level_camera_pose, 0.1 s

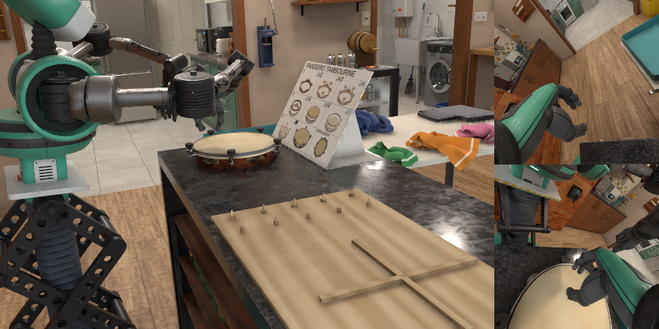R -135 332 1454, -3 100 2, -93 -4 36, 37, tips 15 21 124, 23 73 125, 6 73 125, -10 40 66, -21 39 60. L -291 337 1678, -2 100 4, 59 4 -81, 37, tips 15 -21 124, 24 -72 125, 7 -73 126, -10 -40 66, -21 -39 60. Base. Camera 444, -2 30 95, 100 6 0
R466583613497600502407496536037t500500500i500500500m500500500r500500500l500500500 L427584670498600504559504419037t500500500i500500500m500500500r500500500l500500500 B500500500

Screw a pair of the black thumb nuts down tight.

R466583614497600502407496536037i500501500r500500499 L427584670498600503559504419037 B500500499
